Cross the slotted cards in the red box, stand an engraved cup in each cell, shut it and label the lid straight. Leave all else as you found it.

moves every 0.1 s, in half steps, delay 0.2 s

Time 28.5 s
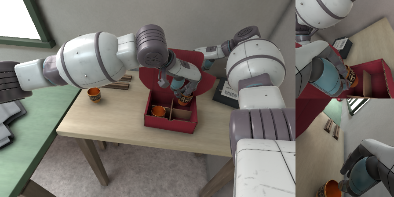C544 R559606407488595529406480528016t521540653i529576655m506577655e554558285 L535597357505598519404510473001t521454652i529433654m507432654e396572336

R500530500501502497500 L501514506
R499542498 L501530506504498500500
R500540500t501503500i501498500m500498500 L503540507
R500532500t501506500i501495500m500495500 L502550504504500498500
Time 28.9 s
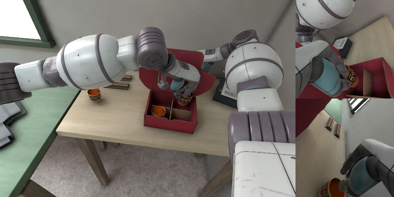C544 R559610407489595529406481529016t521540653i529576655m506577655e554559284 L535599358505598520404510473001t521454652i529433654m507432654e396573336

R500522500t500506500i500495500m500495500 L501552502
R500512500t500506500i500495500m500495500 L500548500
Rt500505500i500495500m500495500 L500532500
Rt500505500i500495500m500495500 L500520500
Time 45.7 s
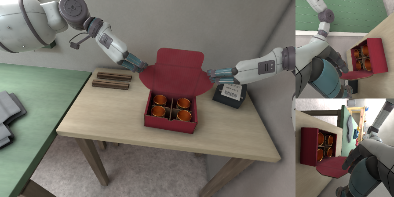C544 R567578362468558575409501460048t521524653i530592654m506592654e576578237 L492579377566565539450499587034t521469653i530415654m506415654e343549337

R484520503t500505500i500496500m500495500 L516520497t500495500i500505500m500504500
R489512500t500504500i500496500m500495500 L510512498t500496500i500505500m500504500
R496506500t500504500i500496500m500495500 L505506498t500496500i500505500m500504500
Rt500504500i500496500m500501500 Lt500496500i500505500m500504500
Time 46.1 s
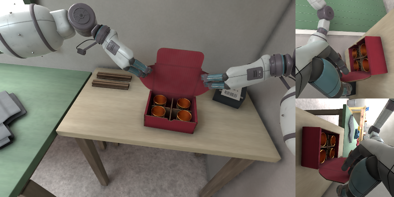C544 R563584363467558575409501460037t521529653i530587654m506587654e574581236 L496584376566565538450499587023t521463653i530420655m506419654e347552338

R500502504t500499500i500496500 L500500500500498500500t500501500i500505500m500504500
R499502507i500496500 L500500500500496500500i500505500m499500500
R498500501500504500500i500496500 L500500496501492502500i500505500
R496500491500506500500i500496500 L501500487501490502500i500505500m500499500
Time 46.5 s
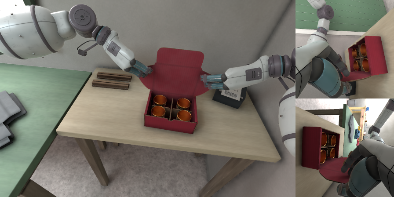C544 R563584363467558575409501459033t521531653i530582654m506586655e573582236 L497584376565565539449499586017t521462653i530426655m506423655e348552338

R492500482500508500500i500496500 L502500479501488502500i500505500
R488498479500508500500i500496500 L504500474501484502500i500505500e484488498
R487500480499510498500i500496500 L507500475501482502500t501496499i500501499m500501500e487486499
R485500480501510497500i500496500 L507500475500482500500t501491498i500502498m500502499e489488500
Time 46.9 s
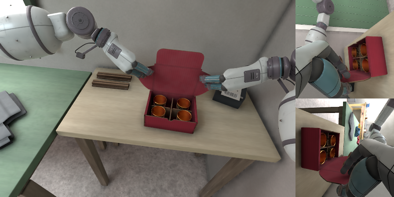C544 R562584361471558576407501464033t521528653i530577654m506587655e573583234 L497584374561566544443498582016t521463653i530432655m506422654e346552338

R483502481502510499500i500495500e501512462 L509502476500482500500
R482502484500510500500i500495500e500514465 L512502477503480501500m500502499
R481500487500512500500i500495500 L514500478503478501500i500501500m500502500
R479502487500516500500i500495500 L516502477500476500500t500494499i500502500
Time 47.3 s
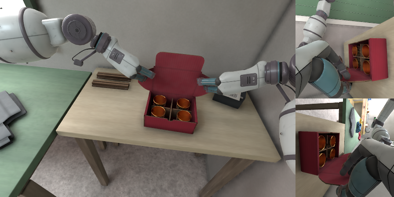C544 R559585358478558578404502471032t521526654i530572655m506587655e573586226 L498585369554566552433497574010t521459653i530435653m506423654e344549338

R477502488500520500500i500495500 L519502478500472500500t500493498m500503499
R475502487500522500500t500507499i500499499m500499500 L520502480502468499500t501491497i499503499
R472502491498526501500t501512498i500498498m500497499 L522502481504464498500
R473504492498528501500t502515497i500496497m500496499 L525502482504462498500t501491498i500503499m500502500
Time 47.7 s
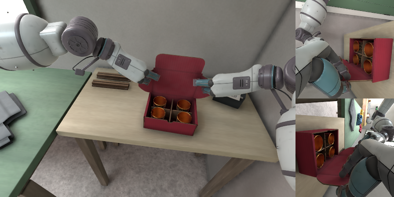C544 R555585355488559580402503483030t521526654i530566655m506586654e572590220 L501585365544565562420497560007t521458652i530437653m506426653e346552337

R472504495498530501500 L528504483503460497500m500501500
R472504497499530503500t501510498i500497499 L527504486503460497500
R473504499499528503500i500498500m500498500 L524506489503462497500i500503499m500501500
R478504499502524504500 L521506493503466497500t500492498
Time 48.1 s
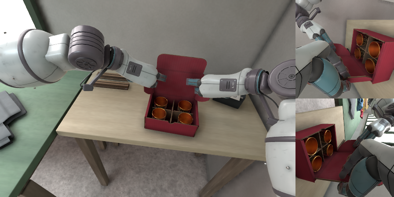C544 R551585354504560580400503503017t522535652i530562652m506583653e569594213 L505585362527564572407497537004t522456652i530437653m506427653e354566333

R479506498502522504500t501507499i500498500m500498500 L516508493503470497500i499504499
R483508497499518503500t501508499i500498500m500498500 L514508492504476498500m500501500
R489506496499510503500i500498500 L508510492504486498500i500505498
Rt502508499i500497500m500498500 L505508496504494498500t501491498
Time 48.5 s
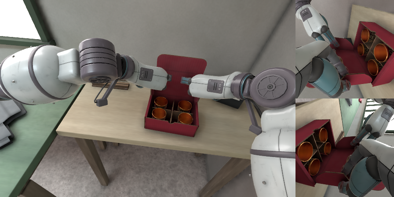C544 R547586353517560578402500520012t521538652i530560652m506581653e564598209 L508586360512562578401500516003t521456652i529437653m506428653e366578328

Ri500496499m500498499 Li500505498m500501500
Rt502508498i499495499m500497500 L501506502501500502500
R499504503t502509498
Rt502510498m500498500 Li500506498
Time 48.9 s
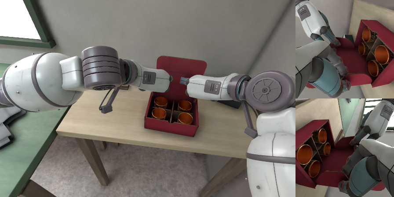C544 R546586352518560578403500523009t520539652i530559653m506578653e563599207 L508586359509560579401501511002t521456652i530437653m506429653e369582326

R501500502i500495499m500498500 L501500502500500500500
hold
Rt502511498i500494498m500498500 L501502502
Rt502512497
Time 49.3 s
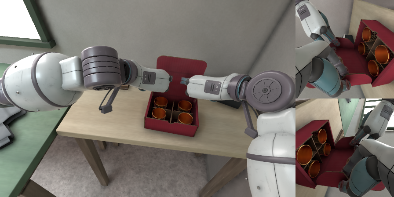C544 R546586352518560578403499523008t520539653i529559653m506575653e563599207 L508586359509560580401501511002t521456653i530437654m506430653e369582326

hold
R499506498502500499500 L501506497
R498508495504502500500 L503508492504502500500
R496512486508502499500 L504512485508502499500
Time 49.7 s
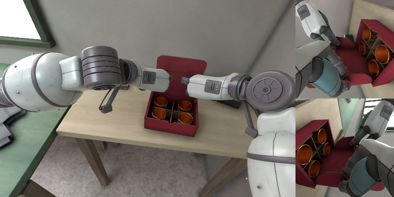C544 R546586352518560578403499523007t520539653i529558653m506574653e563599207 L508586359509560580401501511002t521456653i530437654m506430653e369582326

R494518481513502499500 L504518479512502497500
R493522475514502498500 L499522474514504498500
R494526472516500497500 L496528471515504500500
R494530472517496495500 L496530471515506500500
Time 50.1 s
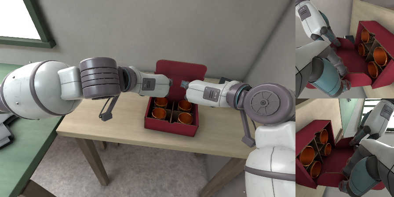C544 R546588349520555581403498525007t520539653i529558653m506574653e560601202 L509588356511554583401502512003t521456653i530437654m506430653e368584323

R494534472517494495500 L497534473515506500500
R495536474515494495500 L496536476517506499500
R498540475515496495500e470512448 L494540476517504499500
R498540477515496495500e467512451 L493540479518504501500
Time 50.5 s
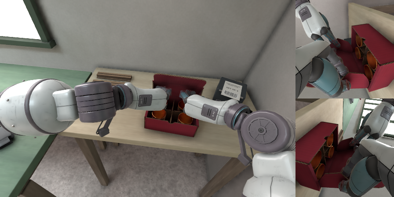C544 R545593343520544588403499522006t520539653i529558653m506574653e556604189 L508593350515545588401502516003t521456653i530437654m506430653e364589318

R497542479515496494500 L493542484518502501500
R500536485513498494500 L494536487515502500500
R500530489509498496500 L496530491510502502500e488510483
R499520494505498498500 L498518496507502501500e493502494
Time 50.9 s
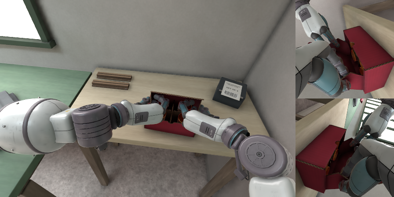C544 R545599339519533592402500520006t520540653i529559654m506574653e550606179 L506599346517533593402501518003t521456653i530437654m506430653e360594310

hold
hold
hold
L499502503t501495499i500504499
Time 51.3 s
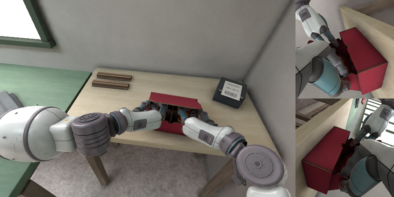C544 R545602338518529594402500519006t519540653i529559654m506574653e547607176 L506602345519529594402500519003t521456653i530437654m506430653e358595308

Rt504511497i500493497 L496502502t500499500i500501500
L496502502t500501500i500499500m500499500
L495500504
Lt500500499i500498500m500498500
L496500502t500500499i500498500m500498500
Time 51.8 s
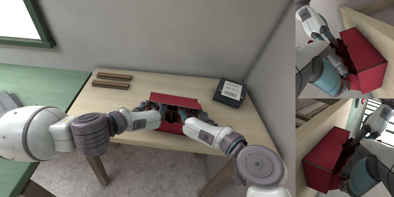C544 R545602338518529594402500519005t520540652i530559654m506574653e547607176 L505602345519529594402500519005t521458653i530436654m506429653e358595308

L495500489t500503500i500496500m500496500
L494500476t500501500i500498500m500499500
L488498457497500499500t500504500i500494500m500496500
Rt503509498i499492497 L478498446492500497500t500507500i500487500m500492501
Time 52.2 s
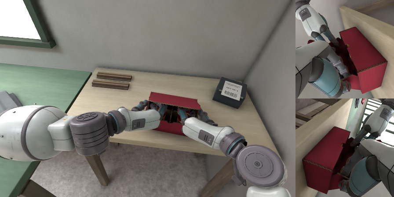C544 R545602338518529594402500519005t520541652i530559654m506574653e547607175 L505602345518529594402499519009t521459653i530434654m506427653e357595307

L461498447483502492500t500510500i500484500m500489501
L446496458475504487500t500511501i500484501m500488501e435484481
L442496473469504483500t500511501i500487501m500488501e423468490
L445494489467502484500t500512500i500488500m500488500
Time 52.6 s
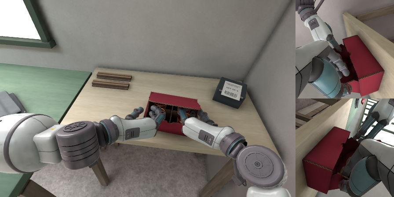C544 R545602337518529594402500519005t520541652i530559654m506574653e547607175 L500601335520534592402503520026t521466653i530421654m506418654e352596302

L451492509466502487500t500512500i500489500m500489500
L458490523465502489500t500512500i500489500m500489500
L467488543464500492500t500511500i500489500m500489500
L477486561463498495500t500511500i500489500m500489500
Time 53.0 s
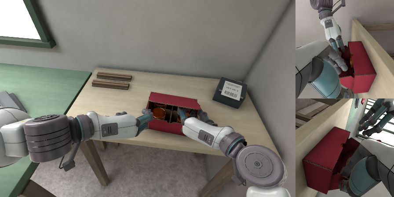C544 R544602338518529594402500519005t520541652i530559654m506574653e547607175 L489601331526552581404518519056t521480653i530405655m506403654e337589302

L490486577462494499500t500509500i500490500m500491500
L502486584462492504500m500495500
L513486588464490507500t500502500e531446574
L521486587465488511500
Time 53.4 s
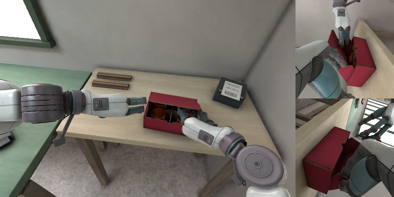C544 R544602338518529594402500519005t520541652i530559654m506574653e547607175 L484599342527571565404526512083t521494654i530391655m506390654e331577310

L529488579466488513500
R501502502500500500500 L534492572467486515500
L539492564469486518500
L542494556470484520500
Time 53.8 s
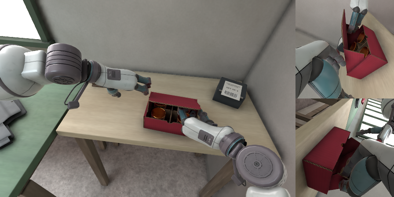C544 R544602338518529594402500519005t520541652i530559654m506574653e547607175 L487597359517586548402521498088t521496653i530388655m506388654e340567325

L543496549471484519500
L544498544471484519500
L543500538472484521500
L544500531475482522500
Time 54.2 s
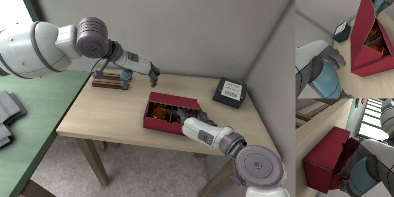C544 R544602338518529594402500519005t520541652i530559654m506574653e547607175 L495597370501596528402505483088t521496653i530388655m506388654e358563336

L545502524475482522500
L546502519475482522500e596474525
L546506515475484522500e595474521
L544508511475482522500
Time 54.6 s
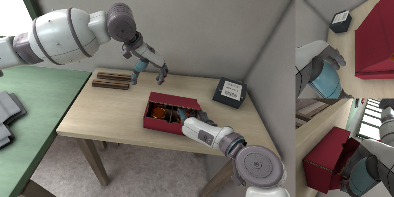C544 R544602338519529594402500519005t520541652i530559654m506574653e547607175 L503597376483598508405486472088t521496653i530388655m506388654e378560343

L544510505475482522500
Rt504510498i499491496m500499500 L545506502477482523500
L543508498477482523500
R503502501t503507499i500493498 L541510495477482523500
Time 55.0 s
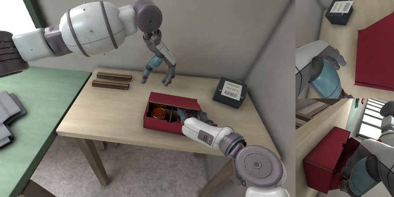C544 R544602338518529594402500519005t520541652i530559654m506574653e547607175 L511598378468594486413465465088t521496653i530388655m506388654e398555346

R504500500t501502499i500497499 L542512492477482523500
R508500499t500499500i501499500m500501500 L543514488477482523500
R511500500t500499500i500501500m500502500 L539514485479482522500
R513498499t500499500 L536514482481484522500
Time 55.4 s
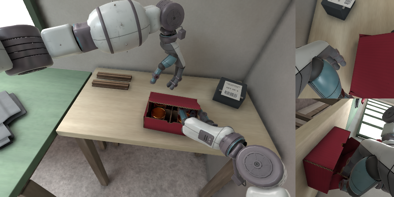C544 R545602338518529594402500519005t520541653i529560654m506573653e547607175 L519600376456583465426445462088t521496653i530388655m506388654e418551345

R510498498t500499500i500502500m500502500 L523516479487488515500
R507498497t500497500i500507502m500503500 L513518479492494508500
R501498488i500509502m500502500 L502516484
R494498476t501500499i500505501m500499500 L498510490
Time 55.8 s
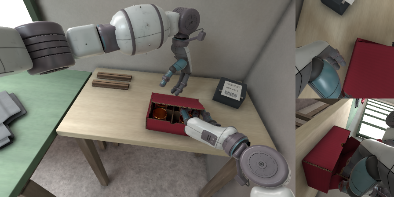C544 R547602337518530594402500519008t520538653i529559653m506575653e548606175 L526602371450570449439430463088t521496653i530388655m506388654e435548341

R489498457503500501500t501498500i500510502m500502501 L498506495
R487498440507500506500t501494500i500514500m500507501
R484498435513502514500t501493501i500518502m500508501
R482498436521502522500t501496501i501516500e416516434 Lt501499500
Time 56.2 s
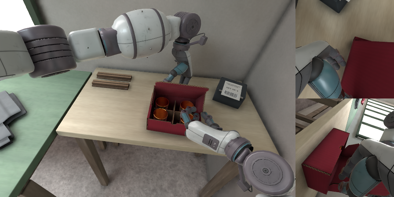C544 R546602333518529594402500519012t520536652i529561654m506576653e547605170 L526604369450569448441429463088t521496653i530388655m506388654e435549341

R482490440525500526500i501511499m500501500e400522448
R482482445524498529500t500502500 Lt502498500
R482466453522496530500
R480454465518494531500
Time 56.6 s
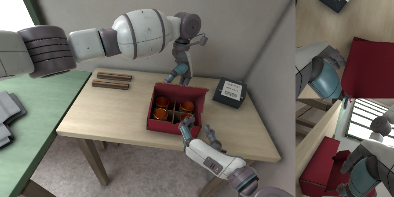C544 R543600319515520597403485519032t521530653i530581655m506584654e533607156 L526605369450569448440429463088t520497653i530388655m506388654e435549340

R478438481513494534500t500501500
R478428495505494535500
R479422507501496537500e511502510
R480424515497498537500e523500512 Lt501498500
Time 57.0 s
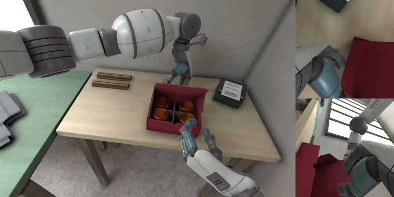C544 R538591312509511599409461512030t521532653i530583654m506584654e520610153 L526605369450569448440429463088t521496653i530388655m506388654e435549340

R482434523493502538500e524500515
R484442527492504536500e524498515
R484454529492506536500
R484462527492508536500
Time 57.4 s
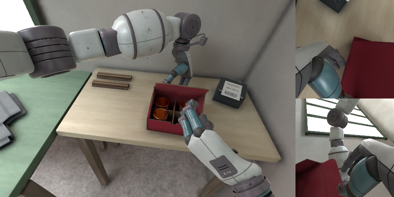C544 R534576314505515599422439513030t521533653i530583654m506584654e524610155 L526605369450569448440429463087t521496653i530388655m506388654e435549341

R485472526494510536500
R489478525493512534500 Lt501500500
R488486523493514534500
R487490521496514535500e561470495 Lt501500500
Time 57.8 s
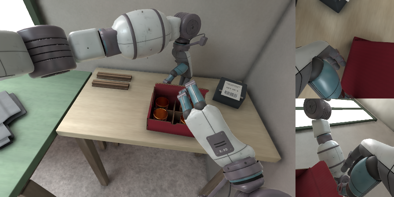C544 R531568320505523597441422521030t521533653i530583654m506584654e530609157 L526605369450569448440429463087t522495653i530388655m506388654e435549340

R487496519498516534500e596450495 Lt499500500
R488500516498516534500e622432505
R490508513498516534500e593450513
R490510513498516534500e535486520
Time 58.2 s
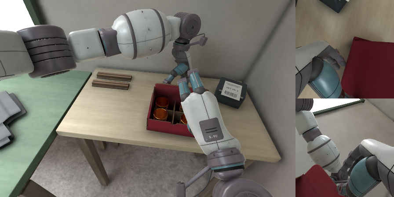C544 R528565325508528596465411529030t521533653i530583654m506584654e544602157 L526605369450569448440429463087t522495653i530388655m506388654e435549340

R488514512497516532500e489516520
R487512510498516529500e469528518
R492512506499512522500e468526512
R497508503499508513500e475518509
